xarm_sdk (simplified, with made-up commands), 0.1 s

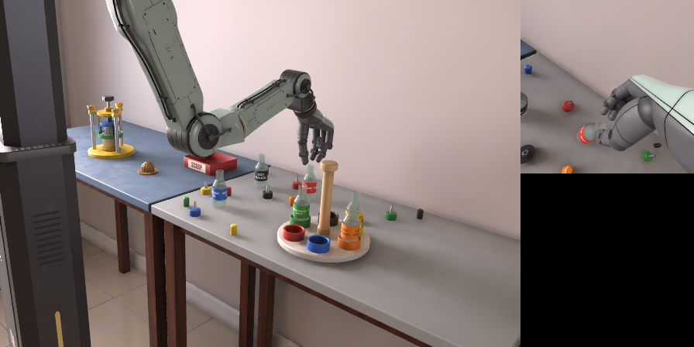R 680 127 134, 0 0 -100, 98 21 0, 30, tips 19 32 149, 31 80 150, 8 81 150, -14 49 80. Base. Camera -277 -937 561, 56 77 -32, 82 -58 4
arm.set_servo_cartesian([680.1, 127.4, 134.2, -179.9, -0.1, 102.0])
arm.set_gripper_position(219)
arm.move_thumb(19.5, 31.8, 149.0)
arm.move_index(30.9, 80.5, 150.1)
arm.move_middle(8.2, 80.6, 149.8)
arm.move_ring(-13.5, 48.6, 79.7)
base.move(0.0, 0.0, 0.0)

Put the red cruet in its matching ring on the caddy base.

arm.set_servo_cartesian([680.5, 126.1, 125.1, -180.0, -0.1, 102.0])
arm.set_gripper_position(187)
arm.move_thumb(19.5, 35.8, 149.0)
arm.move_index(30.9, 77.5, 150.1)
arm.move_middle(8.2, 78.6, 149.8)
arm.move_ring(-13.5, 48.0, 79.1)
